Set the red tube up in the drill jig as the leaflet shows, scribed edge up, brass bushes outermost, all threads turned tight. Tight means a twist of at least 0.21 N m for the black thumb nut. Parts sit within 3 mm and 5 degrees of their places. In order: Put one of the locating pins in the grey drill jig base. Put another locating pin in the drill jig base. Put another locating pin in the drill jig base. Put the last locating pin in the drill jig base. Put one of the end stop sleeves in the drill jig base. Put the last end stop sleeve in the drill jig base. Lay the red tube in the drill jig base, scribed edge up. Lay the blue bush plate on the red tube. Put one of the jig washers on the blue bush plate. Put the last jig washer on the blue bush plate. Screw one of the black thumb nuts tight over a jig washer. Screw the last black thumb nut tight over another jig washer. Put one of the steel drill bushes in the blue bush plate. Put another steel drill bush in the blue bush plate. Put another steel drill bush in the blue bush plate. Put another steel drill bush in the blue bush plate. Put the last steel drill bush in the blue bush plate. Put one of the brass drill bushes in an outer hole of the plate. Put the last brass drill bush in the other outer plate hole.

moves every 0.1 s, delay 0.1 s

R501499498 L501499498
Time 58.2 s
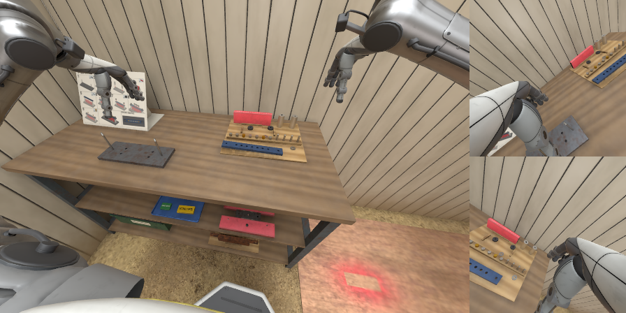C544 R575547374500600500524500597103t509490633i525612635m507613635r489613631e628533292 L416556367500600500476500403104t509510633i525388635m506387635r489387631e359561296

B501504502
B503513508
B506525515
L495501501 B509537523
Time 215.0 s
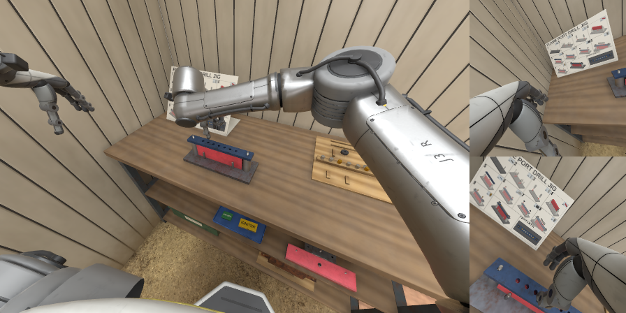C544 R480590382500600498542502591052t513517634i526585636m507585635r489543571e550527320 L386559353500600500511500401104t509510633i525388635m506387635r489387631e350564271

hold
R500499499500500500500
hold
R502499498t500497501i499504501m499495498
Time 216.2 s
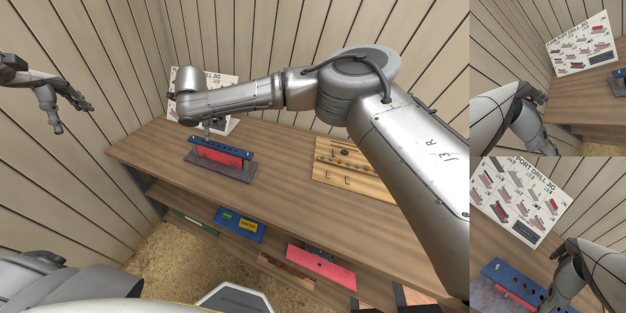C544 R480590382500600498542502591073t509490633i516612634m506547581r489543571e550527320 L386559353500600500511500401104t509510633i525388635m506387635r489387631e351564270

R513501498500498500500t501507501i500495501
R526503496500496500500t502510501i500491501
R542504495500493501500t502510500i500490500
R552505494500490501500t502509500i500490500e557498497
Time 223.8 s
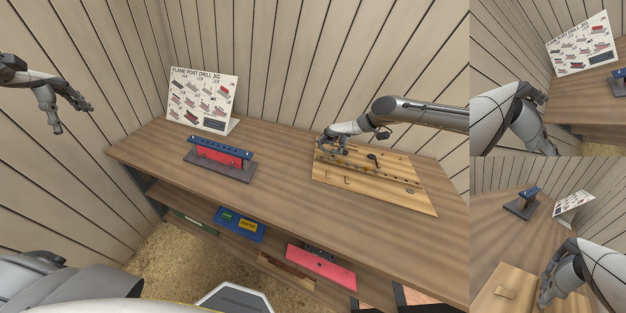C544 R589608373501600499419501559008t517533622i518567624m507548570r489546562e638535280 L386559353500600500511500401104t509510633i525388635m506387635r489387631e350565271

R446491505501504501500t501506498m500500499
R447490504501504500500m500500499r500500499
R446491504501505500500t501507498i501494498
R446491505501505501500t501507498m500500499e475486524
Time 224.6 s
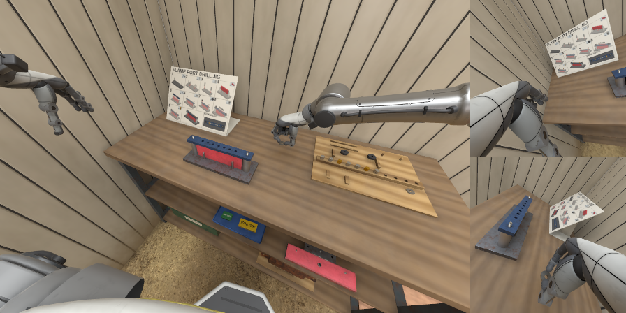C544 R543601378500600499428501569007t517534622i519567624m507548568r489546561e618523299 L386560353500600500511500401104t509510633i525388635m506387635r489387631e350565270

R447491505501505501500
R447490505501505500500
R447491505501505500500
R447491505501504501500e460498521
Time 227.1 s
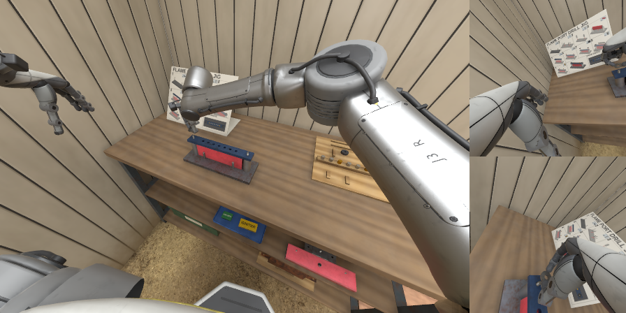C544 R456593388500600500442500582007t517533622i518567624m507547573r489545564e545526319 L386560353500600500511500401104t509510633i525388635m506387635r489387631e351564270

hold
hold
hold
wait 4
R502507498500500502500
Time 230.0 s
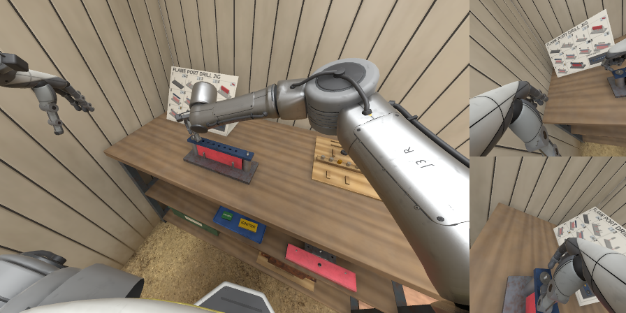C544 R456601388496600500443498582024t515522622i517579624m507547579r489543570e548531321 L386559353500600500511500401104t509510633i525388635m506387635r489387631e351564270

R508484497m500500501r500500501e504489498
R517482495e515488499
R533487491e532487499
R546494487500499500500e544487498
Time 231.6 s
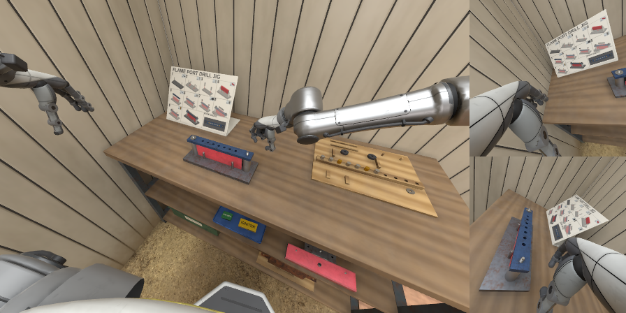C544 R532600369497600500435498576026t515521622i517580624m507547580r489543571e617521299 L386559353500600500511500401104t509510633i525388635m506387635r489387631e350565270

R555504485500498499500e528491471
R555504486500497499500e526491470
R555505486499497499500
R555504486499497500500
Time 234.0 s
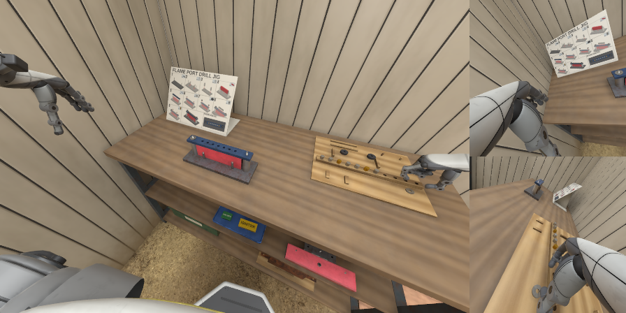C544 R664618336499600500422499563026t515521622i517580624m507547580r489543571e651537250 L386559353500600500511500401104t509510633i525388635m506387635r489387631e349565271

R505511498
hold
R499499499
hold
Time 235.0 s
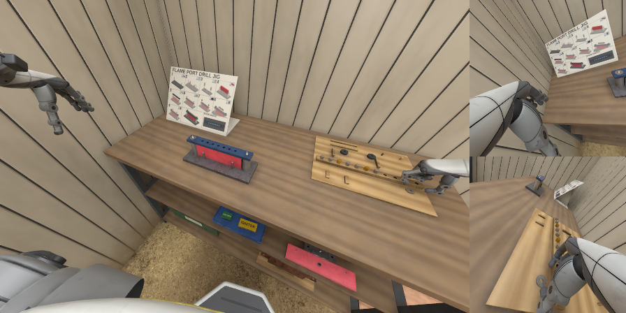C544 R665621336500600499422500563026t515521622i517580624m507547580r489543571e651539251 L386559353500600500511500401104t509510633i525388635m506387635r489387631e350565271

hold
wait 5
R500506499t501503500i501496500
R500511499t501505500i501494500
R500513499t501505500
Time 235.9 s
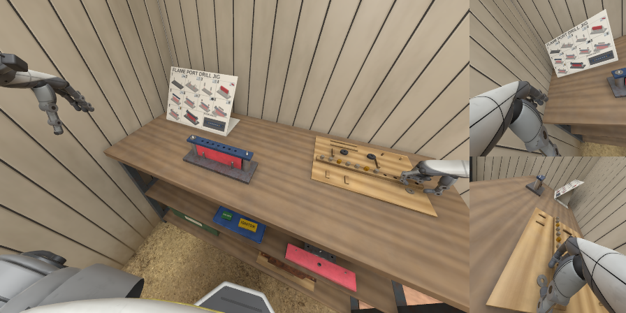C544 R665623336500600499422500563022t515524622i517577624m507547580r489543571e652541252 L386559353500600500511500401104t509510633i525388635m506387635r489387631e350565271

R500510499501500500500t501505500i501494500
R499507499t501504500i501494500
R499504499t501504500i501494500
Rt501505500i500494500
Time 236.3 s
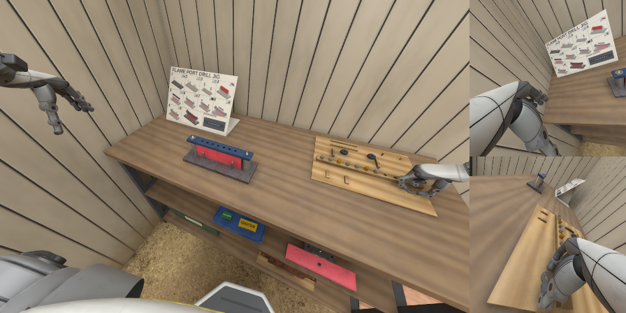C544 R665627336500600500422500563013t516529622i518570624m507547580r489543571e652542252 L386559353500600500511500401104t509510633i525388635m506387635r489387631e350565271

R500501499t501505500i500495500
Rt501505500i500495500
Rt501505500i501495500
Rt500502499i500497499
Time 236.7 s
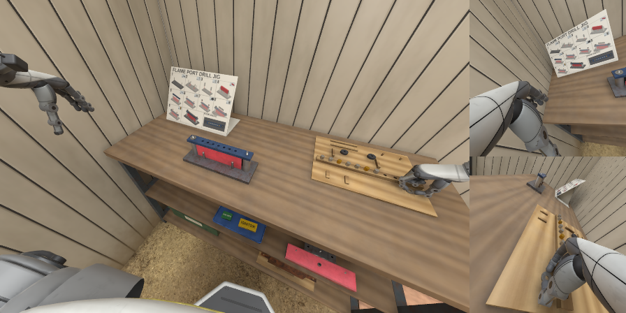C544 R665627336500600500422499563007t517533623i518566624m507547580r489543571e652543252 L386559353500600500511500401104t509510633i525388635m506387635r489387631e350565271

Rt501505498i501495497m500500497r500500497
Rt501506498i501494497
Rt501507498i501493498m500500496r500500497
R500496498t501507498m500500497r500500497
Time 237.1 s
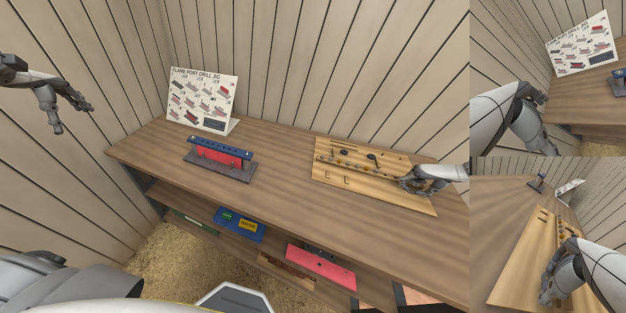C544 R665627336500600500422500563007t517533622i519566624m507547577r489544568e652543252 L386559353500600500511500401104t509510633i525388635m506387635r489387631e350565271

R500492498t501507498m500500497r500500497
R499488499t501507498m500500497r500500497
R496485500t501507498m500500497r500501497
R488481501
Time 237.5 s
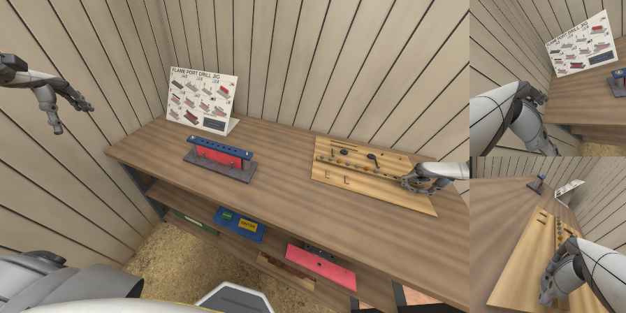C544 R665623336500600500422500563007t517533622i518566624m507547573r489544564e652540251 L386559353500600500511500401104t509510633i525388635m506387635r489387631e349565271

R479479503500501500500t501507498i501493497m500500497r500501497e499484494
R467479505500502500500e499482492
R457480506500503500500t501507498m500501497r500501498e499482491
R450484507500504500500e498483492
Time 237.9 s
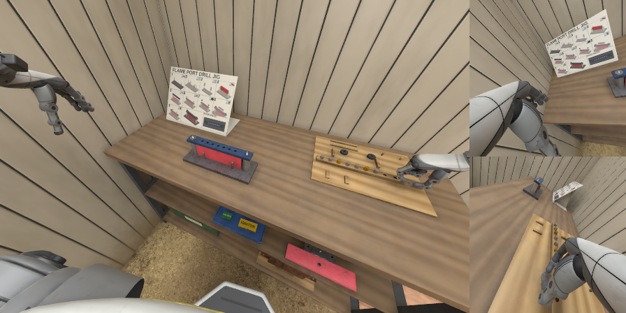C544 R652615339500600500424500565007t517533622i518566624m507547570r489545561e652533247 L386559353500600500511500401104t509510633i525388635m506387635r489387631e350565271

R447487508500504501500
R446488508500504501500m500501499r500501499
R446489508500504500500
R446489508501505500500e495486507
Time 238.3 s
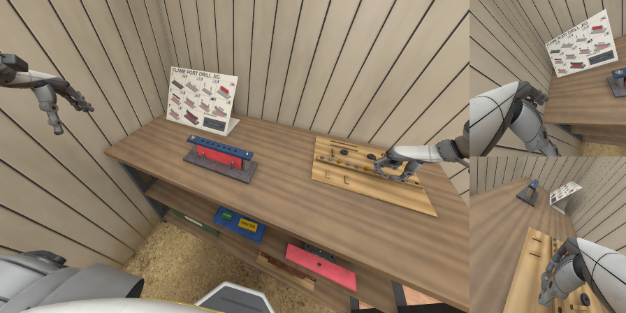C544 R629610342500600499428501570008t517533622i518566624m507549568r489546560e651528246 L386559353500600500511500401104t509510633i525388635m506387635r489387631e350565271

R446489508501505501500
R446489508501505501500
R445489508500506501500
R446489508500506501500e490486521
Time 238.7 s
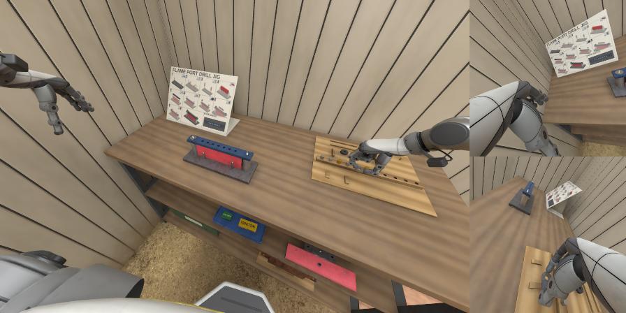C544 R606605346500600499434500575008t517533622i518566624m507549568r489546560e648522251 L386559353500600500511500401104t509510633i525388635m506387635r489387631e350565271

R446490508501506500500
R446489507501506500500
R446489507501506501500
R447489508501506501500
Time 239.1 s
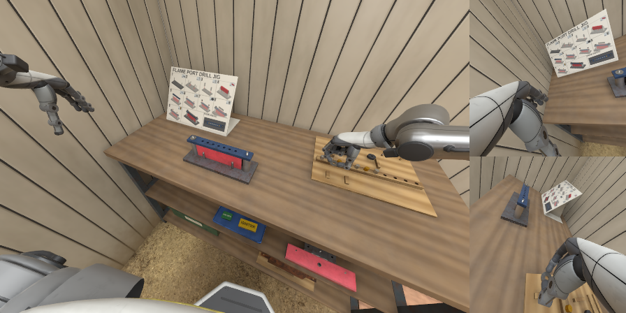C544 R583601350500600500441500581008t517533622i518566624m507549568r489546560e643518261 L386560353500600500511500401104t509510633i525388635m506387635r489387631e350565271

R447490508501506501500
R447490508500506501500e482502535
R446490508500505501500e478500537
R446489508501505500500e475499538
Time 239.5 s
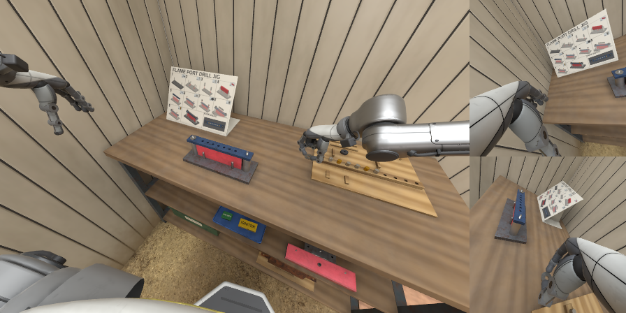C544 R560596354500600499448500585008t517533622i518566624m507549568r489546560e636518276 L386559353500600500511500401104t509510633i525388635m506387635r489387631e350565271

R447489508501505500500
R447489508501505501500
R447489507501504501500
R447489507500503500500e462495535
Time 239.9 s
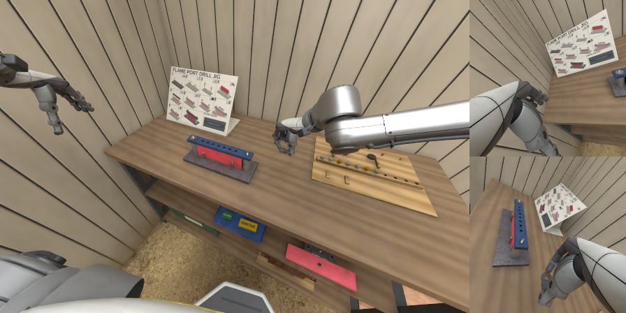C544 R537592358500600500454500589008t517533622i518566624m507549568r489546560e623518292 L386559353500600500511500401104t509510633i525388635m506387635r489387631e350565271

R449490508500503500500e458494533
R453494507e461497528
R460499505501501500500e468502523
R473505503e477507518
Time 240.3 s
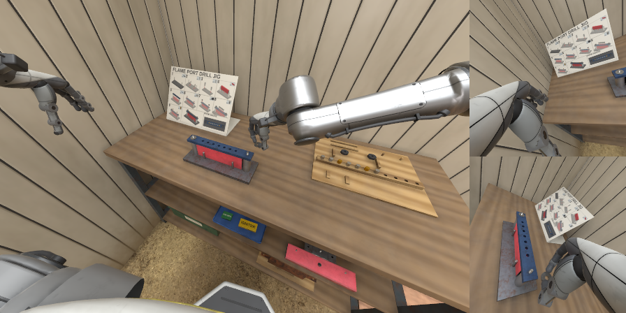C544 R517590361500600499457501590008t517533622i518566624m507549568r489546560e608516304 L386559353500600500511500401104t509510633i525388635m506387635r489387631e350564271

R485510501e487509512
R494508499
hold
hold
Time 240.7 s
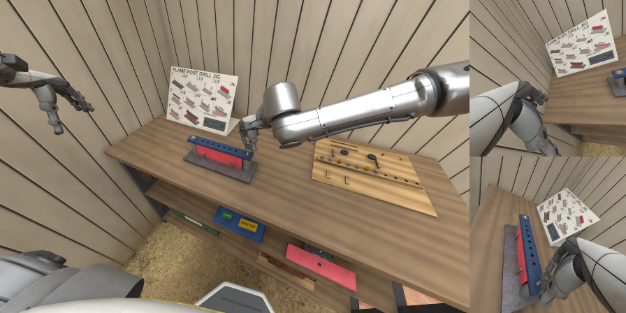C544 R512593362500600500457500590008t517533622i518566624m507549568r489546560e604518307 L386559353500600500511500401104t509510633i525388635m506387635r489387631e350565270

R501499499
hold
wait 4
R501507498500501502500
R501514498500501504500
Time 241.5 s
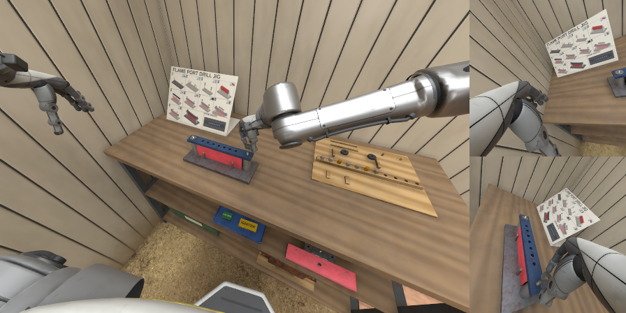C544 R512593362500600500457500590008t517533622i518566624m507549568r489546560e604520307 L386559353500600500511500401104t509510633i525388635m506387635r489387631e350565271

R502514499500500504500
R502510499
R501507498
R500507498
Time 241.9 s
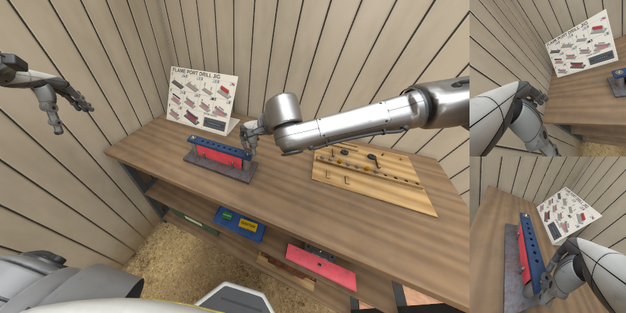C544 R512599362496600500457498590008t517533622i518566624m507549568r489546560e606525308 L386559353500600500511500401104t509510633i525388635m506387635r489387631e350565270

R500508499
R501509499
R501506499
hold
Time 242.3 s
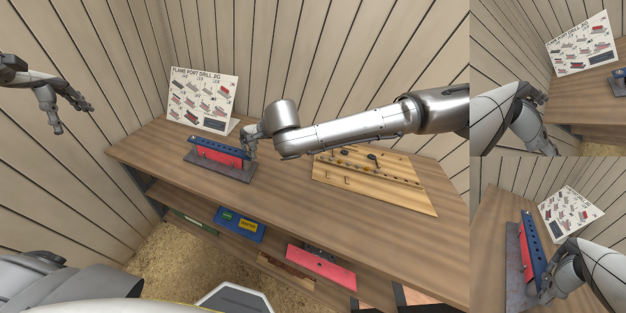C544 R512603362496600500457499590008t517533622i518566624m507549568r489546560e606528308 L386559353500600500511500401104t509510633i525388635m506387635r489387631e350565270

hold
hold
hold
R502499498
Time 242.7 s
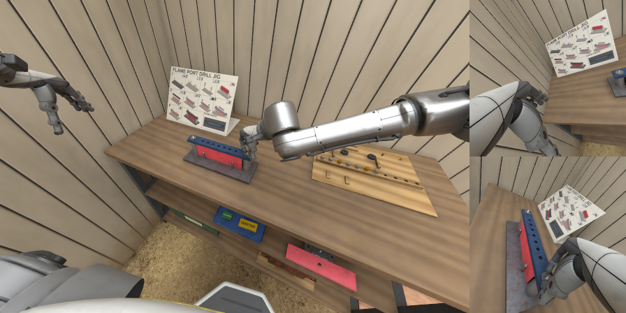C544 R512603362496600500457498590008t517533622i518566624m507549568r489546560e606528308 L386559353500600500511500401104t509510633i525388635m506387635r489387631e350565271

hold
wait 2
Rt500503499i501496498
R501499498500501500500t500499500i500499500
Ri500501500
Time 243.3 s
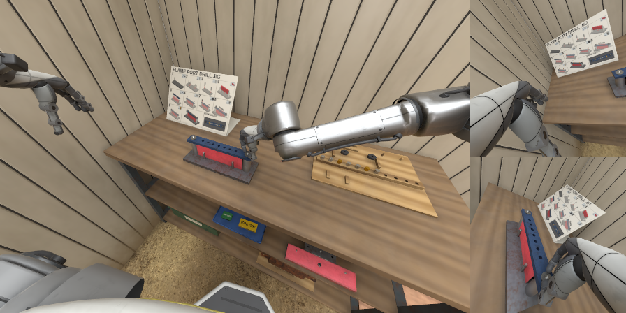C544 R512603362496600500458498591008t517533622i518566625m507549568r489546560e607528308 L386559353500600500511500401104t509510633i525388635m506387635r489387631e350565270

hold
Rt500498500i500502500
R501499499
R501497499t499495500i499506500m500499504r500499503
R501494499t499492500i499508499m500499506r500499506
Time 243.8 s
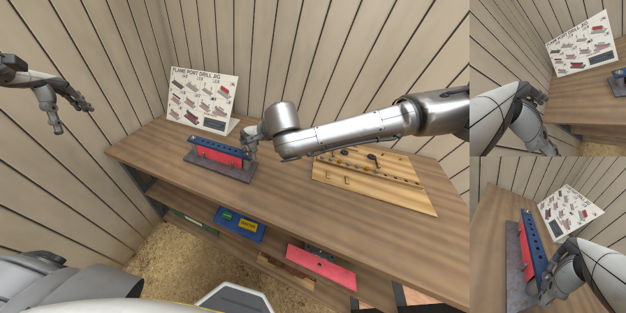C544 R512603362496600500458498591011t516531622i518569625m507549568r489546560e607528308 L386559353500600500511500401104t509510633i525388635m506387635r489387631e350565271

R501486499t499492500i499508499m500500506r500499506
R503479499t499496500m500500507r500499506e499482495
R512474501t500499500m500499506r500499505
R521473504r500499504
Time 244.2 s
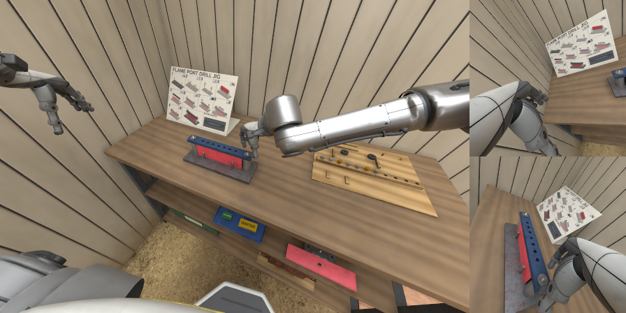C544 R513597362496600500458498591023t515523622i517577624m507548577r489545568e608522305 L386559353500600500511500401104t509510633i525388635m506387635r489387631e350565270

R528480505m500500502r500499502
R529488505
R519495503
hold
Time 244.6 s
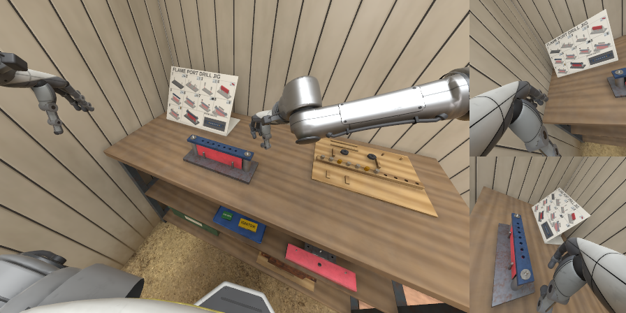C544 R524589365496600500458498591022t515524622i517578624m507547580r489544571e614518300 L386559353500600500511500401104t509510633i525388635m506387635r489387631e350564271

hold
R500499499
hold
Rt499498503i500505504m500500505
